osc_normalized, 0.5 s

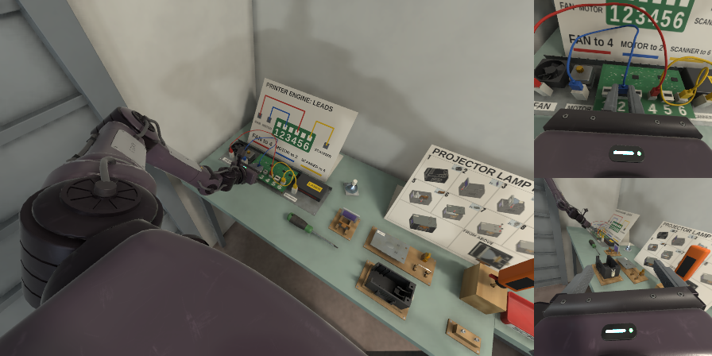R 397 -343 176, 49 87 -7, 84 -45 31, 110. L 554 466 50, 86 6 -51, 7 -100 0, 17. Base. Head 40 52. Camera 112 48 759, 47 39 -79, 64 -77 0

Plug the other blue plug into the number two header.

[-0.004, 0.000, 0.002, 0.000, 0.000, 0.000, -1.00, -0.003, 0.001, 0.002, 0.000, 0.000, 0.000, 0.42, 0.000, 0.000, 0.000, 0.000, 0.000]
